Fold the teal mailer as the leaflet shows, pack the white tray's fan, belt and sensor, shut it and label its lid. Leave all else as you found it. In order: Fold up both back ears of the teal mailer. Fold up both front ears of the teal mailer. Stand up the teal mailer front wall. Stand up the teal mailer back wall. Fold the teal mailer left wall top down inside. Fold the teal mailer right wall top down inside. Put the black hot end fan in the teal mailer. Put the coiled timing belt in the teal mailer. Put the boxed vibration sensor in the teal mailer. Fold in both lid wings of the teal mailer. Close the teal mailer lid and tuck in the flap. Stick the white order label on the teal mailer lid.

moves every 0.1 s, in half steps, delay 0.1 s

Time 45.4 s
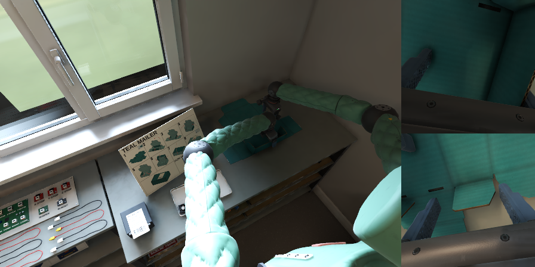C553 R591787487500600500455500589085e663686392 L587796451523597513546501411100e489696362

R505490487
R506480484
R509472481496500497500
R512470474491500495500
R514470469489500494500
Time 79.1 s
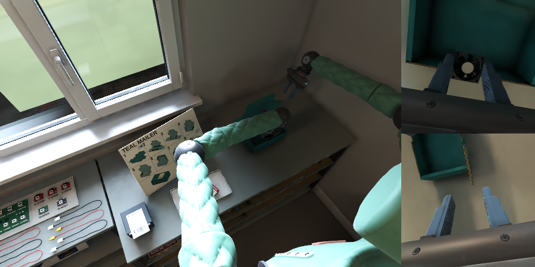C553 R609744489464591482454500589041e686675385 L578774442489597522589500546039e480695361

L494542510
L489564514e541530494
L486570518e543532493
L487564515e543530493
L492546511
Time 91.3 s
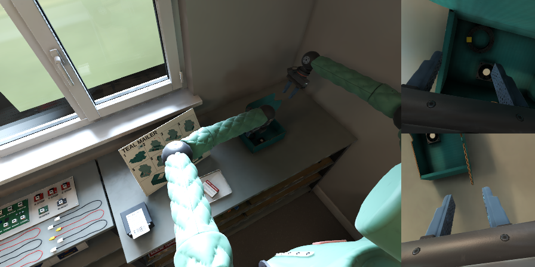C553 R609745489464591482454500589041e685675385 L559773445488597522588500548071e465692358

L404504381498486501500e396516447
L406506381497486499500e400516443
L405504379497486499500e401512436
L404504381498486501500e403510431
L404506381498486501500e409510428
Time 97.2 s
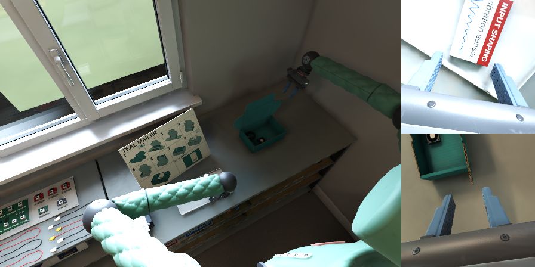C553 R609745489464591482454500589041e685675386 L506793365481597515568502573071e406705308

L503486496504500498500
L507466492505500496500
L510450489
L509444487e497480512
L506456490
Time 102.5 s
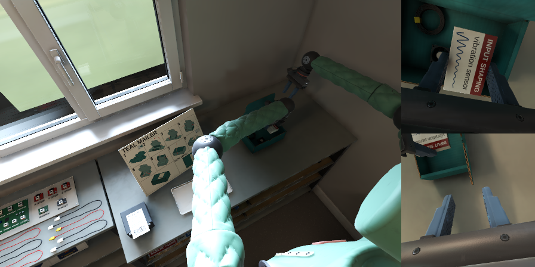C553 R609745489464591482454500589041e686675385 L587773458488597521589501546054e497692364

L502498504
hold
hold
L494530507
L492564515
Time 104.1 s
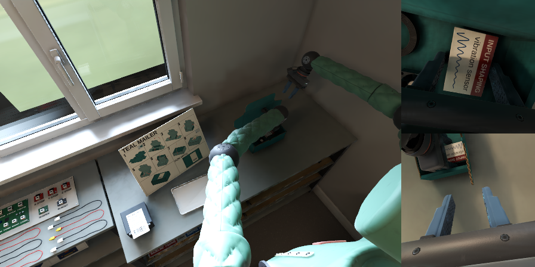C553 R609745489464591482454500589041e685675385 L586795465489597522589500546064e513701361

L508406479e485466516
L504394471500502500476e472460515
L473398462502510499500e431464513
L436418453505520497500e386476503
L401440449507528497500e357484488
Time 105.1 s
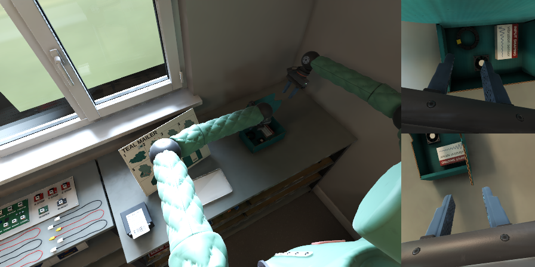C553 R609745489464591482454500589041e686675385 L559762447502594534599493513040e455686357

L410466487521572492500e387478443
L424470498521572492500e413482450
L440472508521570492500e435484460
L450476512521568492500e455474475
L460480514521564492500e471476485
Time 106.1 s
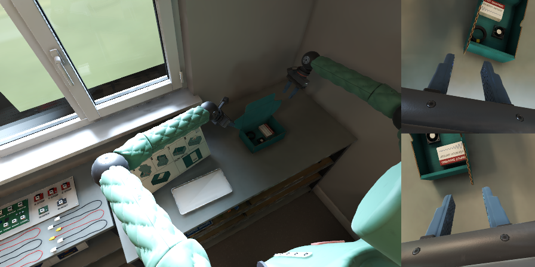C553 R609745489464591482454500589041e686675385 L528750448554578532552498415040e417676336

L496496497502506499500
hold
hold
R489518496 L512516503
R477540493500498500500 L527534510501498502500
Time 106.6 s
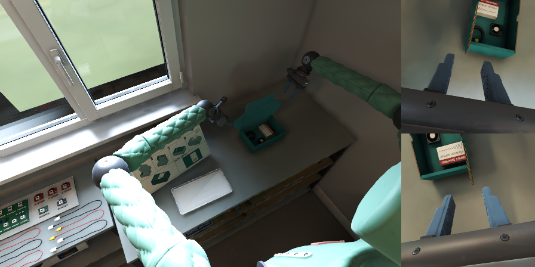C553 R609745489464591482454500589041e686675385 L527749448558576529546500411040e417678335

R471558489 L539548513e555534532
R473558490 L538548515e557534533
R477554489 L535544512e555536527
R479542488500500500460 L527536510500500500460e549532524
R489520490 L515516504e536524516
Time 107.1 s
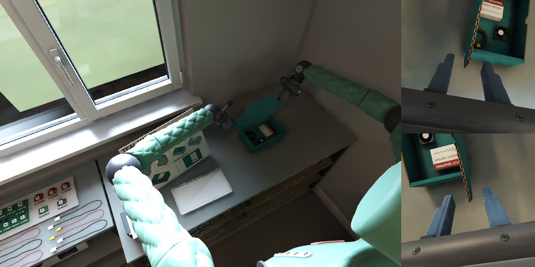C553 R603759488464591481453500588041e681682386 L536761452557577530546500411040e426684340

L504504498
hold
R497494495502504499500 L500496496500496500500
R499494489500520500500 L503496492500480500500
R503496483500538500500 L508498485500462500500e504514498
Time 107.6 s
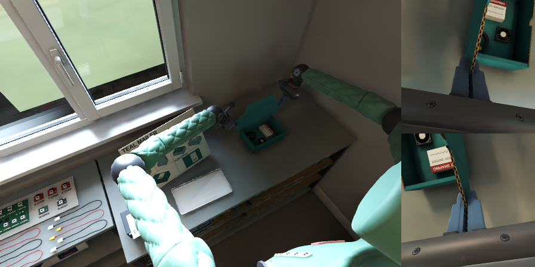C553 R602762486464591481454500589002e680683386 L538764453557577530547500412002e428686342

R505496478500550500500 L516498482500450500500e508550485
R502496477500554500500 L517498481500448500500e518590472
R500496476501556502500 L517498483500444500500e532606469
R496498473501562502500 L519500484500436500500e547604478
R494496472501566502500e532496478 L523500487502432499500e560586492
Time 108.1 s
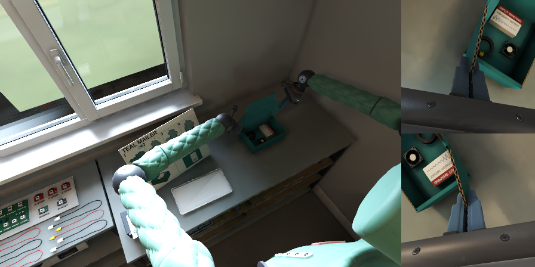C553 R603762482460591498495500600002e694683378 L541763449539577550579500438002e428699335

R492498468502570504500e530494479 L525500488506430499500e573576501
R491500467505570506500 L530500488509428500500e587574508
R488502466507570510500e523518474 L531502490512428501500e601570512
R485504467510570511500e514548469 L532504492513430500500e611564514
R481504469511568515500e507560468 L529506495518432500500e615556514
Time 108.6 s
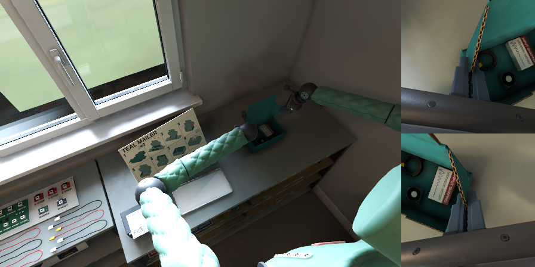C553 R602762475464590526555497584003e706681370 L547764447501574567600502497002e445718334

R482506471513564518500e504558471 L529508495522434501500e618550515
R484508475514556520500e500560471 L527508496524442500500e610540513
R486508476516548521500e497562470 L522510496525452502500e599532509
R492512477521534521500 L516512492529466504500e574526503
R498514481526516519500 L510514489531484510500e544518499
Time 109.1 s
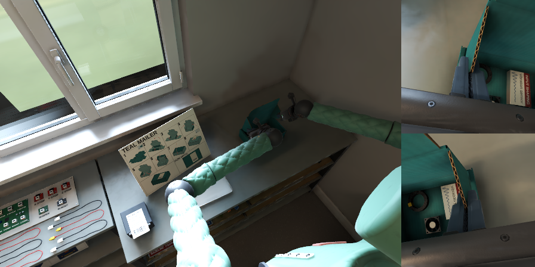C553 R598765468474580554591501542003e709694361 L554766446461561569587499550002e470730337

R503516483527504516500 L505516487530496512500e525512497
R504516485527500516500 L505516487528498513500e521510497
R505516487526496514500 L503516488526502514500e517506499
R506516489527494511500 L501518488526506517500e511506499
R505516491529492511500 L499518489526508519500e508504498
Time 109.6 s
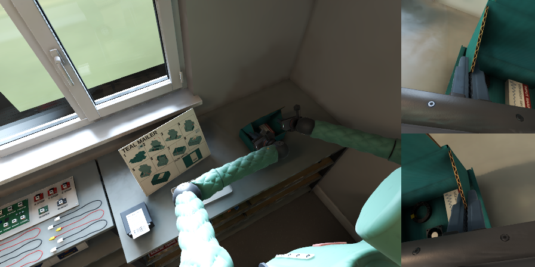C553 R599769465467561572592506538002e714704349 L556770444451537579584494554002e476733336

R505518491529492511500 L497520488529508519500e511504499
R503512492520494506500 L498512492519506513500
L497504495510502506500
R498498496
hold
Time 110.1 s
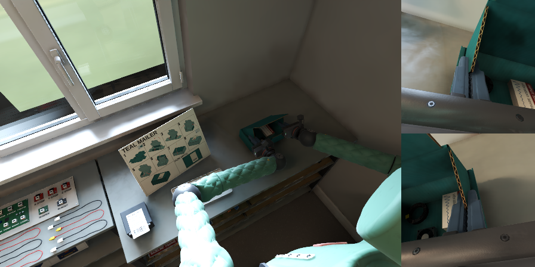C553 R600773463460543581590503543002e714716338 L556774442452517586587497549002e475734335

hold
L499498498
hold
R496496497
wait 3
R498496496500498500512
hold
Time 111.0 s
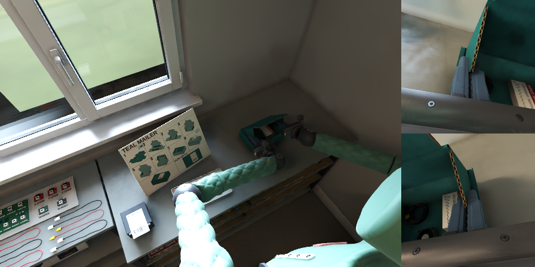C553 R600773463460543581590503543002e714716338 L556774442452517586587497549002e476734335

hold
hold
R501492488
R513480467
R532468450
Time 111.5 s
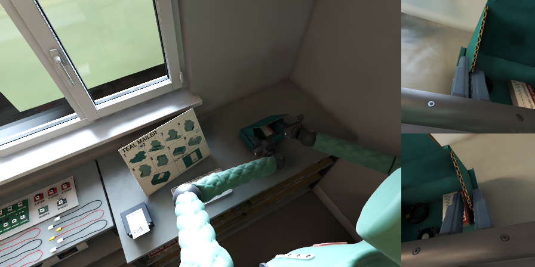C553 R600773463459543580590503544015e715715338 L557774442452516586587496549002e476734335

R556458445
R566448458498496496540
R554448483495486485540e546412509
R537448507492476473540e530402537
R523454516489470468522e515408546
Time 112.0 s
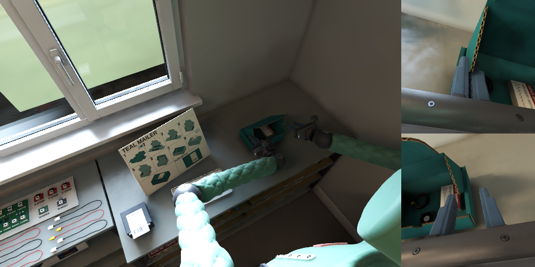C553 R612764453459545579589502546033e728700332 L556774442452516586587497549002e475734335

R509456518488468466500e501424550
R495460513488468466500e490450549
R488462512487468464500e481476544
R487458515488464459500e474484548
R483458517486458456500e463482562
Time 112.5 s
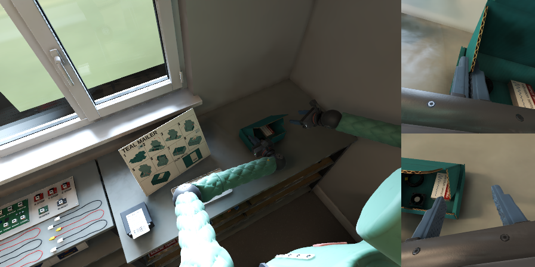C553 R615753458456566561569481570066e730683342 L556774442452516586587497549002e475734335

R482450522484454452500e453482573
R475446523482450447500
R471442523480442439500
R448446511479434437500
R421460493480430443500
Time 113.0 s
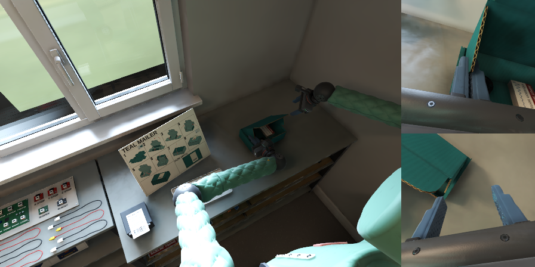C553 R610741464472590534522472593066e718677360 L556774442452516586587497549002e475734335

R397482473481434456500
R385498457486440469500e394504581
R395520456488452479500
R427538468492468488500
R462544476496484495500
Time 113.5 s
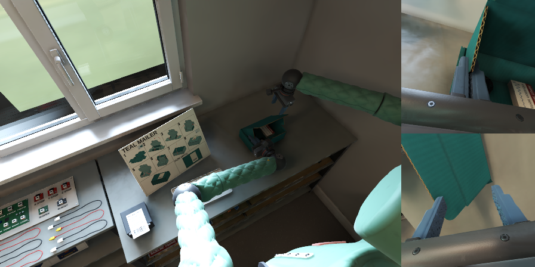C553 R586738458494599511461488591066e694676380 L556774442452516586587497549002e476734335

R492534477503494501503
R506524480509498505500
R509524481511500506507
R505530487
R502534490506500504504
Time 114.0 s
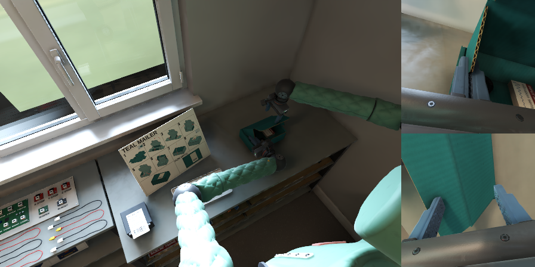C553 R582747453494599513454486587072e693680379 L557775442452515586587496549002e476734335

R501538493
R503540492
R501538497500502500500
R497536504496502497500
R493534508491500495500
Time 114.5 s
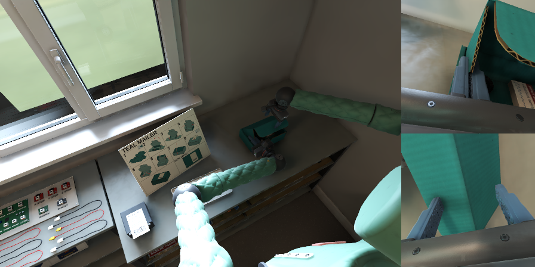C553 R583755452492599515454483587076e694684377 L557775442452515587587496549002e476734335

R492532511488500493500
R494534510474500486500
R495540509457500478500e402512550
R495530504462500480500
R496514502481500489500
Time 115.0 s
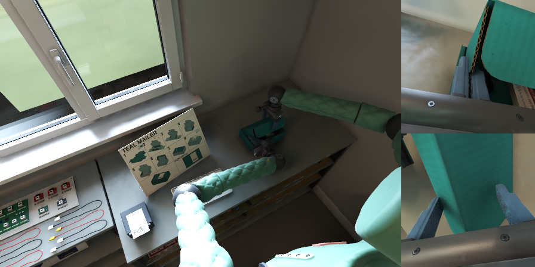C553 R582764454503600494453507588077e681687384 L556774442452517586587497549002e476734335

hold
R502502495500502500497
R502502495500502500496
R498502496500502500508 L501494497502502499512
R498502496 L497496499
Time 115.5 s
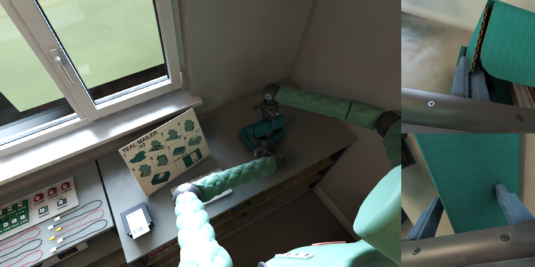C553 R582766455508599486454516587075e676687386 L557774442452517586587497549002e476734335

hold
hold
hold
R499496498
hold
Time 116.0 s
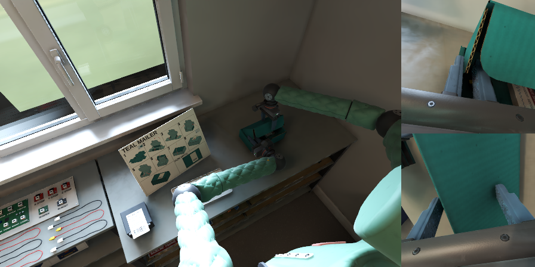C553 R581766454508599485454517587076e676687387 L556774442452517586587496549014e475734335

hold
hold
hold
R499500498 L509492476
L519488456500498500500
R501502497 L527486445e514512493
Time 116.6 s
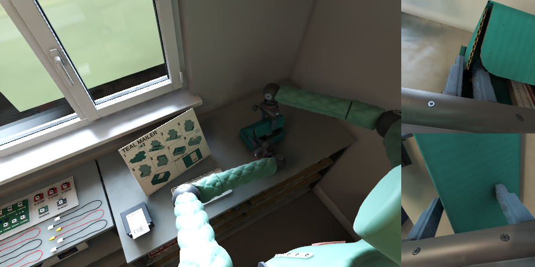C553 R581766455508599485454517587076e676687387 L558774439452517586587496549014e475734335

L525486446497502499486e506508495
L499490456481510493500e464500488
R499500498 L471496472462522489500e424488485
L457504516444532484500e410468496
L464512550440536480500e430454511
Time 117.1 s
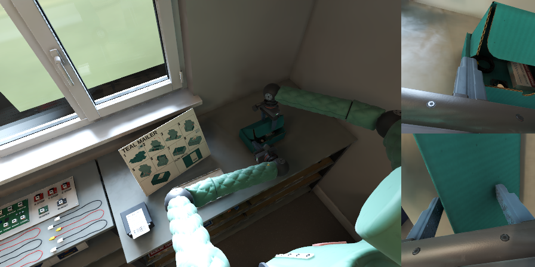C553 R582766454508599485454516587076e676687387 L558773429463535586592500540000e467735331

L479514545460524486500
L494520516484510494500
L504524498
L501516497
L498510496
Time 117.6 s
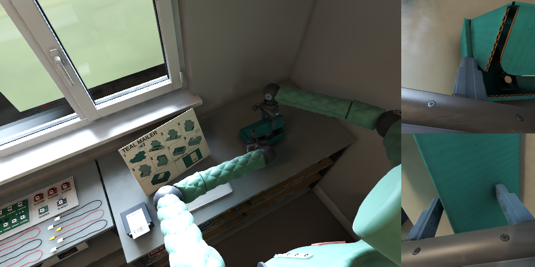C553 R582766455508599485454516587077e676687386 L555777437478557579596500527000e458730331

hold
L495508498497500499500
L497508499
L497508499
R499502498500500500503
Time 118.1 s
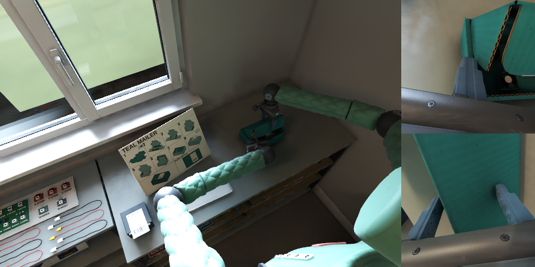C553 R582766455508599485454516587077e676687386 L555778436478557579596500527000e458730331

R501508497505500502500
R502518499511500504500
R503522496518500509500
R504528494524500513500
R506528493528500513497
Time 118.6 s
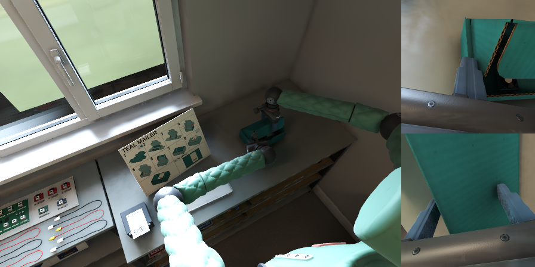C553 R582769454502600495454506589080e679688384 L555778436478557579596500527000e458730331

R506528493528500513496
R502526495523500511508
R502524495514500507510
R503518492502500499500
R502510490491500495490
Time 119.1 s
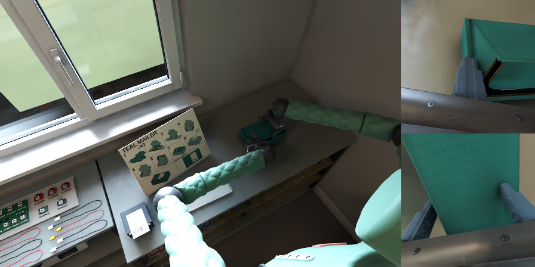C553 R583775453492599514454484587090e689692377 L555778436478557579596500527000e458730331

hold
R501506493494500496500
R501504493
hold
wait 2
R507508481496500497508
